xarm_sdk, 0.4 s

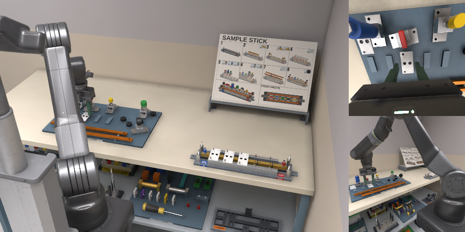R 566 254 45, 0 0 -100, 0 -100 0, 44. Base. Camera -699 -518 933, 81 23 -54, 26 -96 -1
arm.set_servo_cartesian([565.6, 254.1, 45.2, 179.9, -0.2, 0.2])
arm.set_gripper_position(340)
base.move(0.0, 0.0, 0.0)

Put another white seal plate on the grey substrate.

arm.set_servo_cartesian([566.6, 252.2, 45.2, 179.9, -0.2, 0.3])
